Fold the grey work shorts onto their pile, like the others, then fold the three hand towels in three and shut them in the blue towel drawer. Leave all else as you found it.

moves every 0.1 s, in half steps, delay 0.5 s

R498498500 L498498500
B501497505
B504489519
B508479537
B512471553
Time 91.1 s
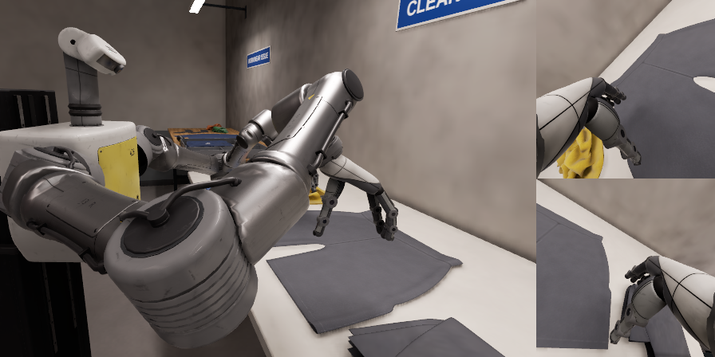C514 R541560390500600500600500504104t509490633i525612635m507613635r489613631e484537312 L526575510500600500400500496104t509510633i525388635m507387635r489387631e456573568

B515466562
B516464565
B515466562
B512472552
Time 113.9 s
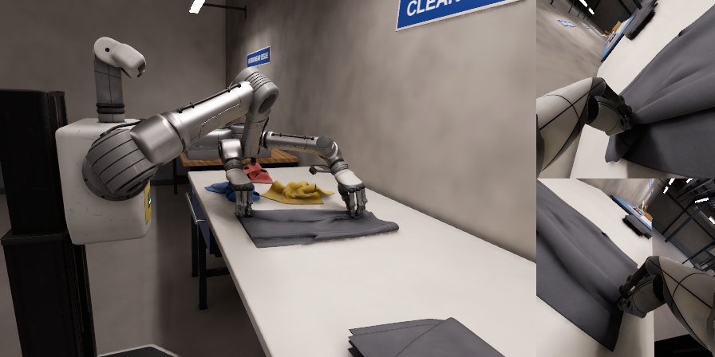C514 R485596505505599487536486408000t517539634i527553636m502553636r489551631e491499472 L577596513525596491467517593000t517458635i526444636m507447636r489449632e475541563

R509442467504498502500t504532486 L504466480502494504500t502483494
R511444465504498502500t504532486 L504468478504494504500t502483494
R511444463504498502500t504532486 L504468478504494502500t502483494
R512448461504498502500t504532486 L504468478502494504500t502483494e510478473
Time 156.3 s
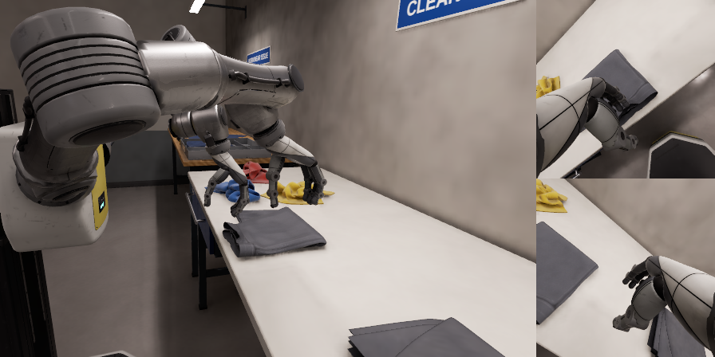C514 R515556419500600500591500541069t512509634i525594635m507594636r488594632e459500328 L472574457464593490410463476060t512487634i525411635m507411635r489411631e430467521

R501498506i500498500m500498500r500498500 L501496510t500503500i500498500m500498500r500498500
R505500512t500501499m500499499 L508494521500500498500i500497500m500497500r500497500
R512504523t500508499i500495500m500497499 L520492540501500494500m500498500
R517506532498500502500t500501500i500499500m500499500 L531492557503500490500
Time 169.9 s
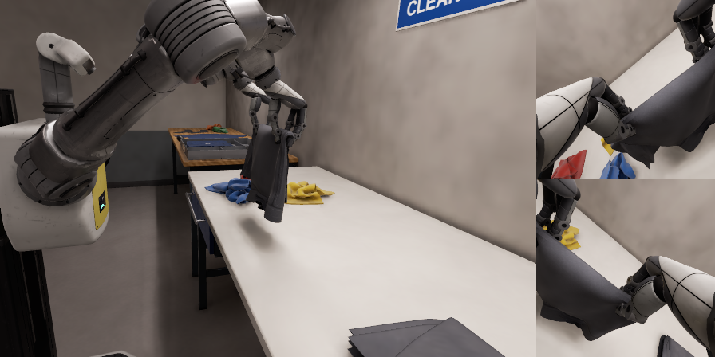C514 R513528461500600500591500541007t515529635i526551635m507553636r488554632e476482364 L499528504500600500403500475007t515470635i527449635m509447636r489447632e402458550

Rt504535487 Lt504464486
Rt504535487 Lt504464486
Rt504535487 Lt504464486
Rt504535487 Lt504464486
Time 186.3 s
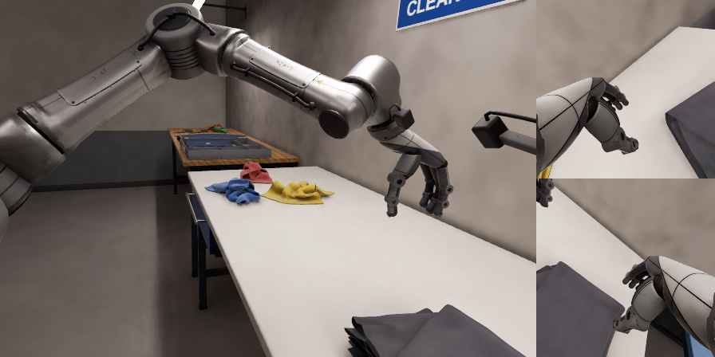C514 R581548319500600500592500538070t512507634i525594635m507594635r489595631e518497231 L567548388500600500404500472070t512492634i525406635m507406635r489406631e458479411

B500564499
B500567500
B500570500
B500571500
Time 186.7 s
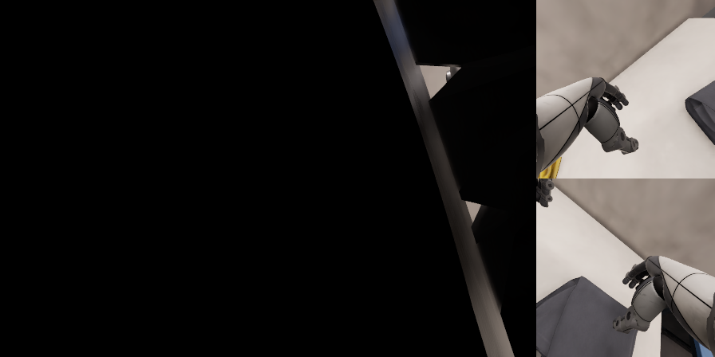C514 R574548339500600500592500538070t512507634i525594635m507594635r489595631e510497251 L560548408500600500404500472070t512492634i525406635m507406635r489406631e451479431

B500572500
B500575500
B500577500
B500578500
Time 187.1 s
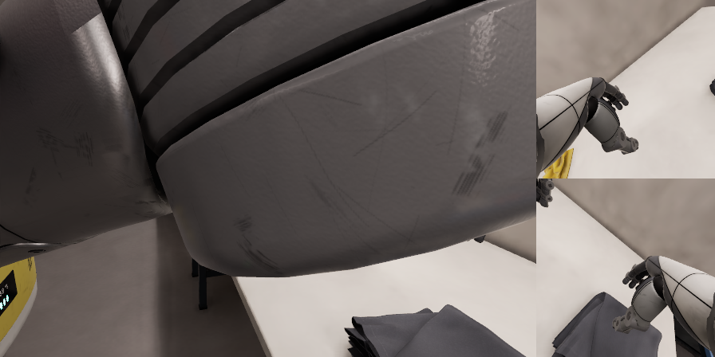C514 R565548364500600500592500538070t512507634i525594635m507594635r489595631e501497276 L551548433500600500404500472070t512492634i525406635m507406635r489406631e442479456

B500578500
B500578500
B500578500
B500579500
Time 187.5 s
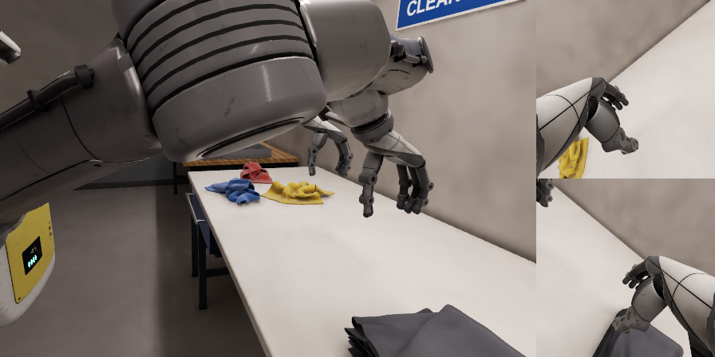C514 R555548392500600500592500538070t512507634i525594635m507594635r489595631e491497304 L541548462500600500404500472070t512492634i525406635m507406635r489406631e432479484

B500579500
B500577500
B500577500
B500575499
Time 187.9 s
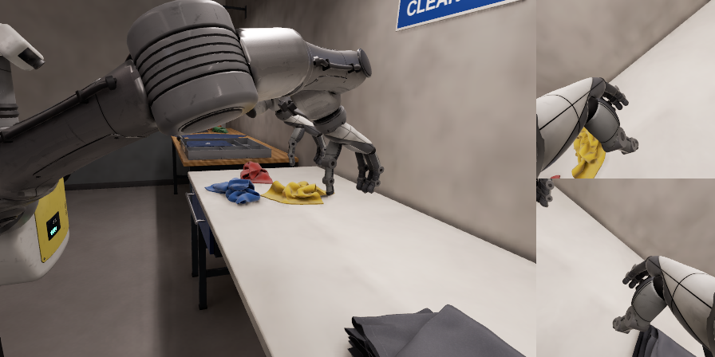C514 R544548423500600500592500538070t512507634i525594635m507594635r489595631e480497335 L530548493500600499404500472070t512492634i525406635m507406635r489406631e421479515

B500573499
B500572500
B500570500
B500568500
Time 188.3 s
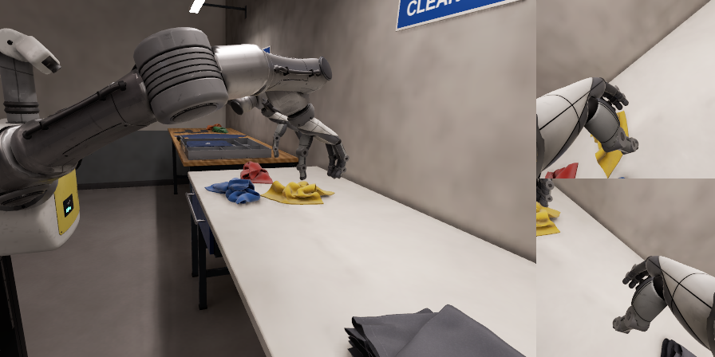C514 R533548454500600500592500538070t512507634i525594635m507594635r489595631e469497366 L519548524500600499404500472070t512492634i525406635m507406635r489406631e410479546

B500565500
B500563500
B500559500
B500556500
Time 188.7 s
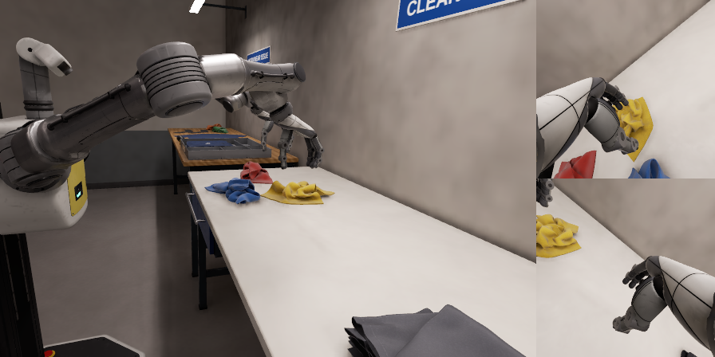C514 R522548483500600500592500538070t512507634i525594635m507594635r489595631e459497395 L509548553500600499404500472070t512492634i525406635m507406635r489406631e400479575

B500552500
B500549500
B500546500
B500542500
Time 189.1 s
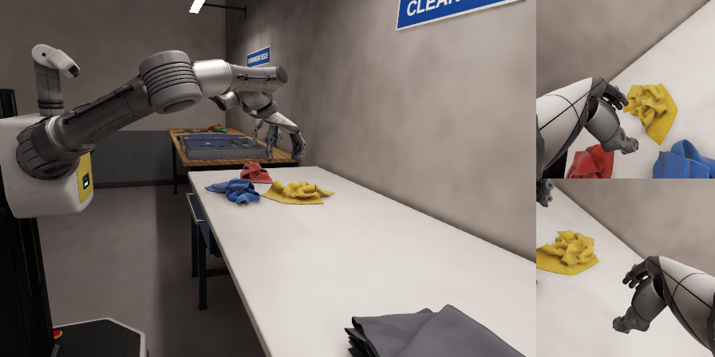C514 R513548510500600500592500538070t512507634i525594635m507594635r489595631e450497421 L499548579500600499404500472070t512492634i525406635m507406635r489406631e391479601

B500537500
B500533500
B500529500
B500525499
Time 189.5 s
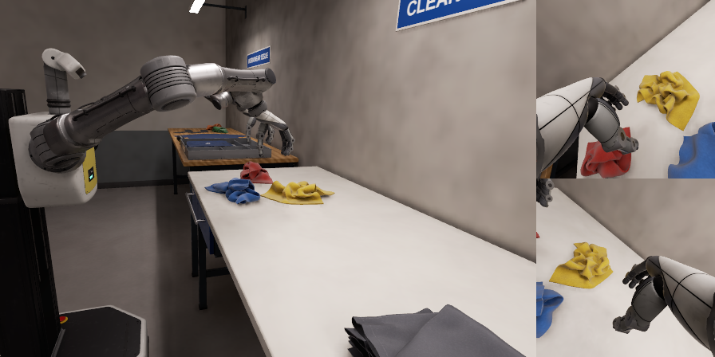C514 R506548530500600500592500538070t512507634i525594635m507594635r489595631e442497442 L492548600500600499404500472070t512492634i525406635m507406635r489406631e384479622

B500520500
B500515500
B500511500
B500506500
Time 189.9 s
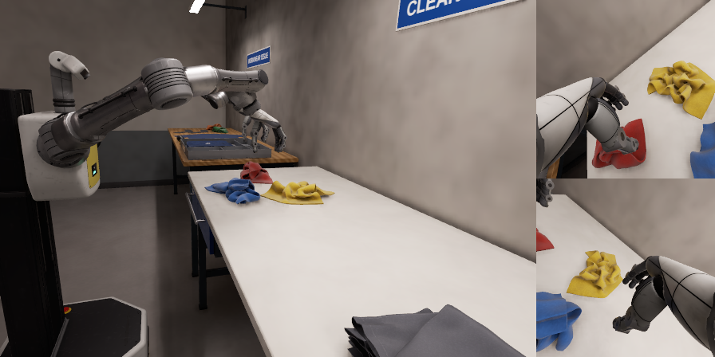C514 R500548546500600500592500538070t512507634i525594635m507594635r489595631e437497458 L487548615500600499404500472070t512492634i525406635m507406635r489406631e378479638

hold
hold
hold
hold
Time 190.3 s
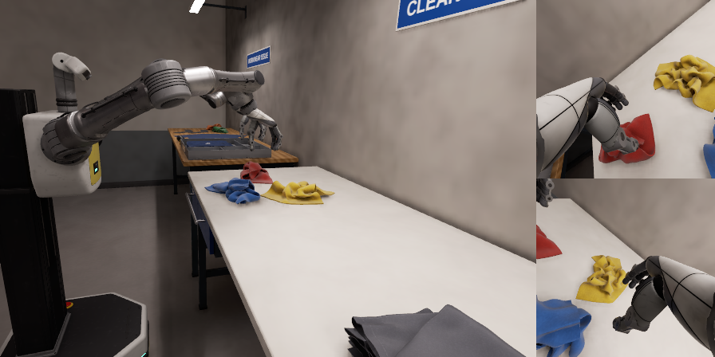C514 R497548554500600500592500538070t512507634i525594635m507594635r489595631e434497466 L484548624500600499404500472070t512492634i525406635m507406635r489406631e375479646

hold
hold
B505496500
B513487500
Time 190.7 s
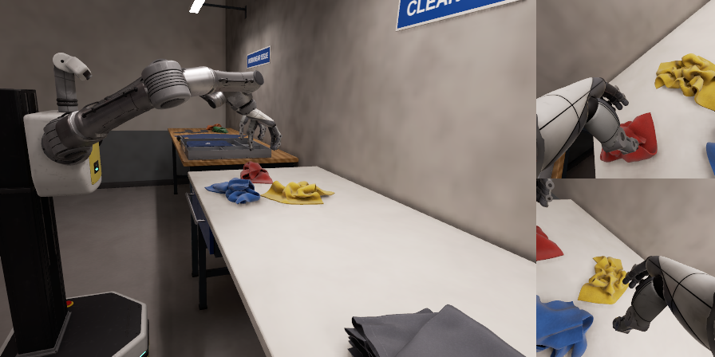C514 R497548555500600500592500538070t512507634i525594635m507594635r489595631e434497467 L483548625500600499404500472070t512492634i525406635m507406635r489406631e375479648

B524477500
B533468501
B540462501
B544457501
